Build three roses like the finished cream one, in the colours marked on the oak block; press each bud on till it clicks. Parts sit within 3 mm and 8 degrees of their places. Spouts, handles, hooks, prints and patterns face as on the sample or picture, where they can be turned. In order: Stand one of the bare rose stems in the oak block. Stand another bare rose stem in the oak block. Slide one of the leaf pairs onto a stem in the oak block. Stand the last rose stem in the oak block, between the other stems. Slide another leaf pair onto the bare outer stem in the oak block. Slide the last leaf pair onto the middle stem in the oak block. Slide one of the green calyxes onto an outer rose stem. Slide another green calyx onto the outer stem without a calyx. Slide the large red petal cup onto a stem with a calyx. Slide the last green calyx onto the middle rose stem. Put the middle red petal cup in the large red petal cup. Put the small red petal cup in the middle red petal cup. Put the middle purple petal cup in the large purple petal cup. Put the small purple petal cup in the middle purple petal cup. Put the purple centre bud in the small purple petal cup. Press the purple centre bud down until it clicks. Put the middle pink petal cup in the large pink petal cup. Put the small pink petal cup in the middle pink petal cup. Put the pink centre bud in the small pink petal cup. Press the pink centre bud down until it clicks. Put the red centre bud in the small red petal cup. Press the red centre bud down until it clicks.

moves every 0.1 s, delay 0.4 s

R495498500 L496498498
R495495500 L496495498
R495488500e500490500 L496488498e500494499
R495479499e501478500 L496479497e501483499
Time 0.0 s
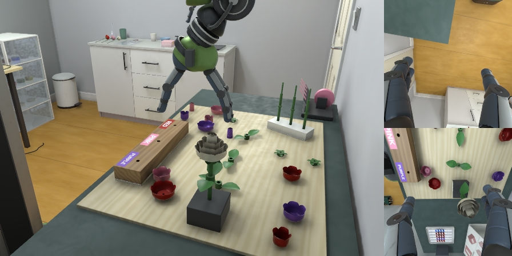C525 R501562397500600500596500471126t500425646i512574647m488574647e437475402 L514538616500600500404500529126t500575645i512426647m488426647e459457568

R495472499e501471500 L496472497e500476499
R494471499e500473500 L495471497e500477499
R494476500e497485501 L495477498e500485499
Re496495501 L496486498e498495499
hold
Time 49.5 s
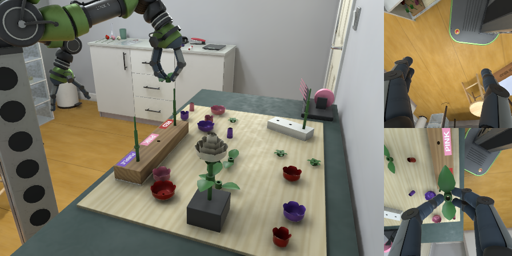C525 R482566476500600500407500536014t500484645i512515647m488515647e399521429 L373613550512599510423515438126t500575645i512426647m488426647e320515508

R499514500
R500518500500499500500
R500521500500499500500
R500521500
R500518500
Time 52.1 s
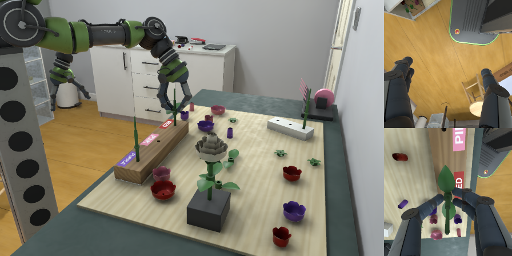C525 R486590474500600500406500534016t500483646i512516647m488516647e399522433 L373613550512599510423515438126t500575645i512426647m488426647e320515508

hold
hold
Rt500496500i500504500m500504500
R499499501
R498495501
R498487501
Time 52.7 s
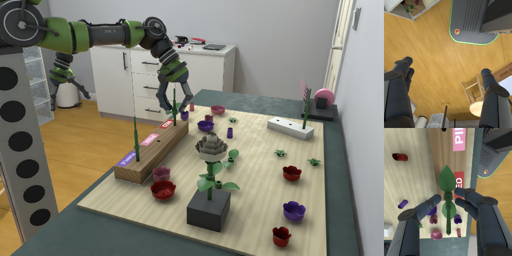C525 R486590474500600500406500534025t500478646i512521647m488521647e399522433 L373613550512599510423515438126t500575645i512426647m488426647e320515508

R499476500t500506500i500494500m500494500
R501464500t500506500i500494500
R506453500t500503500i500498500m500498500
R516444500t500504499i500497499m500497499
R530443501t500501500i500498500m500499500
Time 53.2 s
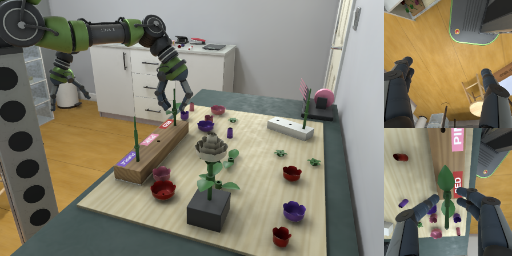C525 R486588475500600500406500534032t500475646i512524647m488524647e399522432 L373613550512599510423515438126t500575645i512426647m488426647e320515508

R545449502499499500500t500501500
R557459502499498500500
R566469501499496500500
R570477501500494500500
R572483501500493500500
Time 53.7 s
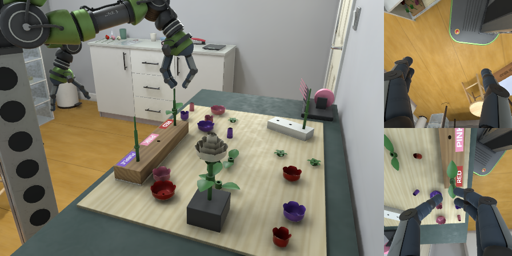C525 R491568475500600500406500534021t500481645i512518647m488519647e400523436 L373613549512599510423515438126t500575645i512426647m488426647e320515508

R573488501500492500500
R573492501500492499500
R574495501500492499500
R574498501500493499500
R574500501500493499500
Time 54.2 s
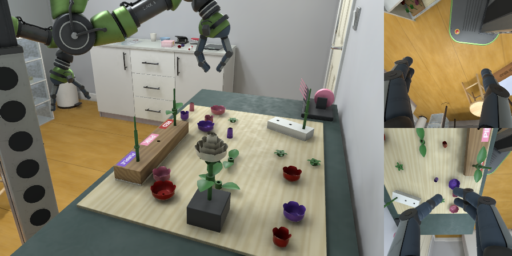C525 R519557475500600500404500528020t500481646i512518647m488519647e423530451 L373613550512599510423515438126t500575645i512426647m488426647e320515508

R573503501500493499500
R573505501500494499500
R572508502500495499500
R571511501
R570514502
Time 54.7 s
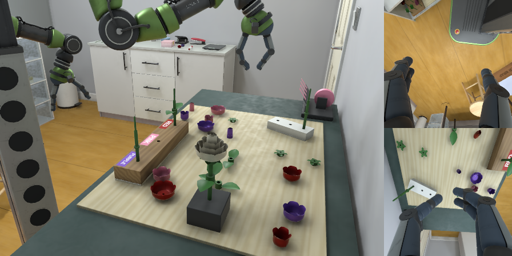C525 R549556476499600500401500517020t500481646i512518647m488519647e450528459 L373613550512599510423515438126t500575645i512426647m488426647e320515508

R564516501
R556518501
R542518501
R527517501
R514513501
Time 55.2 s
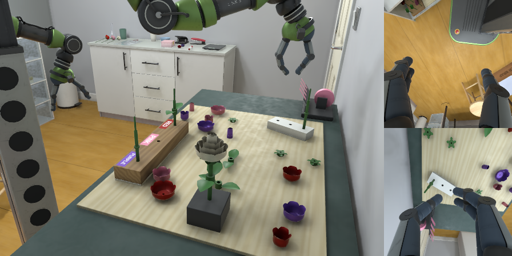C525 R579560476499600500401499511020t500481646i512518647m488519647e476519463 L373613550512599510423515438126t500575645i512426647m488426647e320515508

R505508501
hold
hold
hold
hold
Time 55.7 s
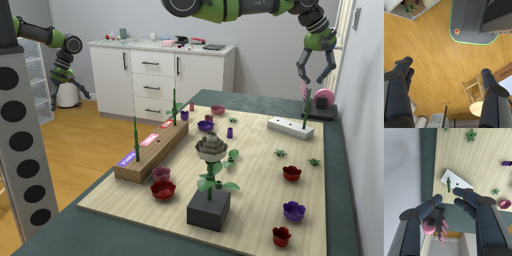C525 R594567476499600500401500511020t500481646i512518647m488519647e491508464 L373613550511599510423515438126t500575645i512426647m488426647e320515508

R499499500
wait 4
R497498500
R497497500
hold
hold
hold
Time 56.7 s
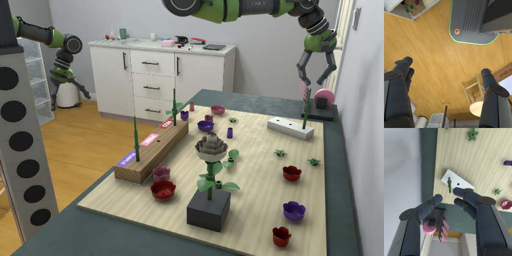C525 R594568476500600500401500512020t500481646i512518647m488519647e492508464 L373613550512599510423515438126t500575645i512426647m488426647e320515508

R498503500
R498507500
R498514500
R498521500
R498529500
R498536500
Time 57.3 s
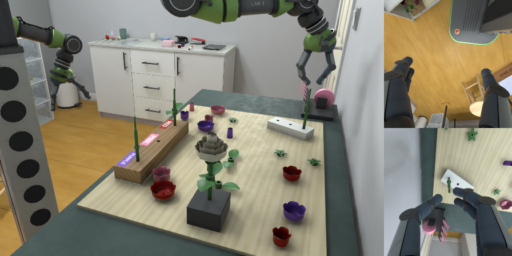C525 R594568476500600500401500512020t500481646i512518647m488519647e491508464 L373613550511599510423515438126t500575645i512426647m488426647e320515508

R498540500
R499541500
R498537501
R499531500
R498523500
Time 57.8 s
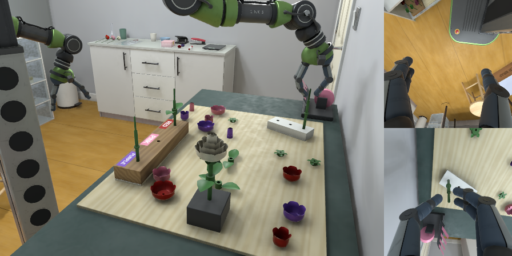C525 R594579476500600500401500512020t500481646i512518647m488519647e492507464 L373613550512599510423515438126t500575645i512426647m488426647e320515508

R498515500t500504500i500495500m500495500
R498508500t500505500m500494500
Rt500505500i500494500m500494500
Rt500505500i500494500m500494500
R499499500t500505500i500494500m500494500
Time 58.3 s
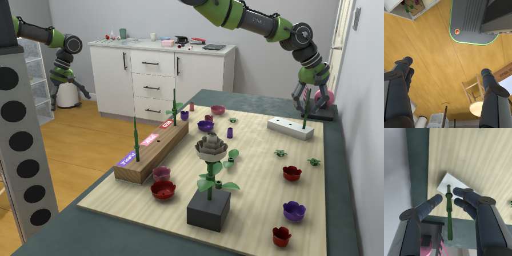C525 R594593476500600500401500511020t500481646i512518647m488518647e498501466 L373613550512599510423515438126t500575645i512426647m488426647e320515508

Rt500501500i500494500m500494500
Rt500502499i500498499m500498499
Rt500506497i500496497m500496497
Rt500509496i500496497m500496497
R499495500t500508497
